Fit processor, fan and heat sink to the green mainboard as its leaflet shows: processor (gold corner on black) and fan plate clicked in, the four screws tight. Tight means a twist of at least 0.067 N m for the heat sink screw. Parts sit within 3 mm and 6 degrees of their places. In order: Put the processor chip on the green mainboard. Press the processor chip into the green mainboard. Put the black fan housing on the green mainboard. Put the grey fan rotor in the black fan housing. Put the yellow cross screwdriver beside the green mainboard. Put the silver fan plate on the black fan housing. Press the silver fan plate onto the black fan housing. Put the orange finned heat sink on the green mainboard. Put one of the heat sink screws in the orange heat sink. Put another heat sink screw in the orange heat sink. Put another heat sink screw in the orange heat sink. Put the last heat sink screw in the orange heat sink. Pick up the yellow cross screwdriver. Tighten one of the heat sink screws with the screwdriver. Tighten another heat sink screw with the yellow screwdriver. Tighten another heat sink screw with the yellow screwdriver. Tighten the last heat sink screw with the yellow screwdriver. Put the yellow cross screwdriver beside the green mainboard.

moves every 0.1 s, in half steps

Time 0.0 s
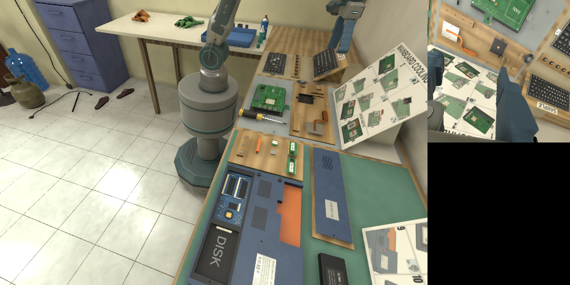C546 R620580457500600500515500599090e532508490

R497498501
B495499500
B484497500
B468494500
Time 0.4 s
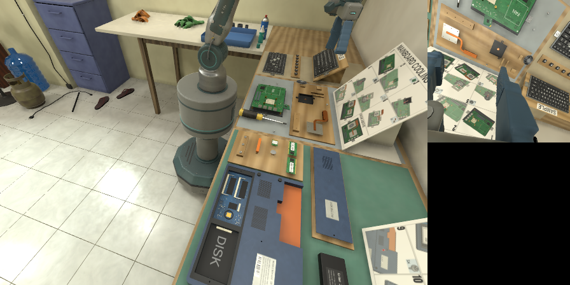C546 R617580456499600500515500599090e530508490

B454491500
R495496501 B444488500
B441488501
B444489501
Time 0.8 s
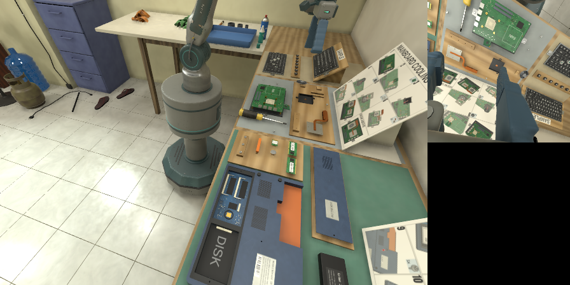C546 R594580455500600500515500599090e509508489

B453491500
B466493500
B482496500
hold
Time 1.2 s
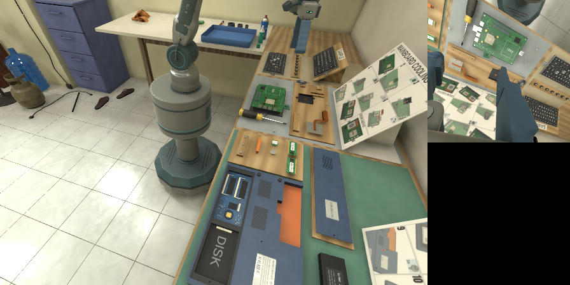C546 R582580455500600500515500599090e495508488

hold
hold
hold
R495496501
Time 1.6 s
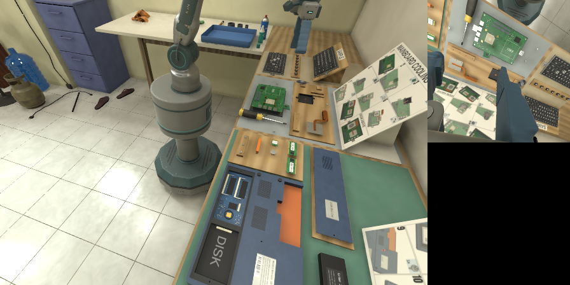C546 R583580455499600500515500599090e495508488

R499490502e504494498
R499476502e505478499
R499456502e504462498
R497446501e503454499
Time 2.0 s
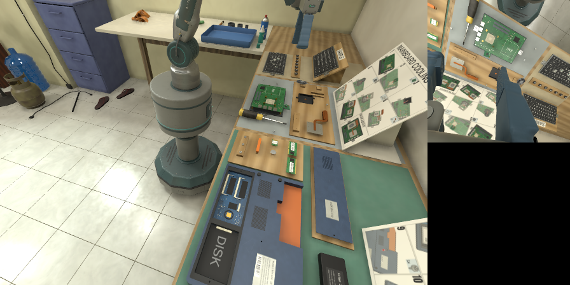C546 R583574455500600500515500599090e495504488

R497444501e503454499
R497450501e504456498
R497462501e505458499
Re505474499
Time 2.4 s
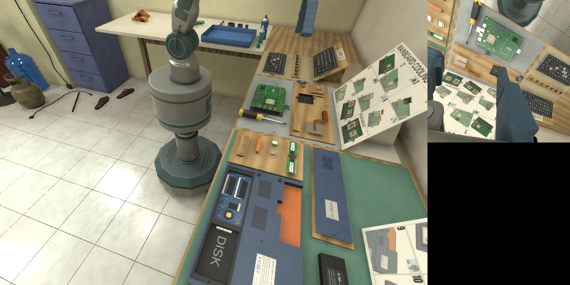C546 R583565455499600500515500599090e495495488

R499494502
hold
hold
hold
R506520494502502497460
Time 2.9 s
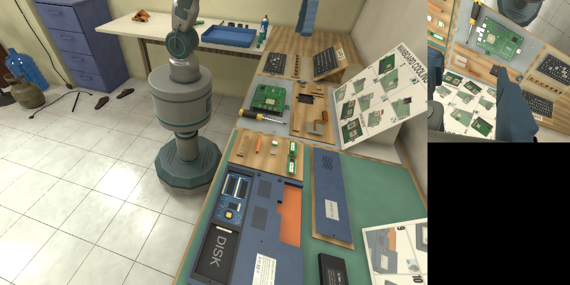C546 R583566455499600500515500599090e495494488

R515548483502504492460
R525580473505508489460
R531594468505510484462
R533604464506510483500
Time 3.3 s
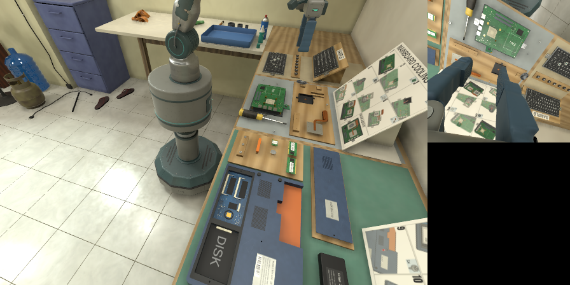C546 R588579450506600503519496598050e499495485

R533604464506510483500
R531594468505510484500
R528582473504508486500
R520560479502506489500
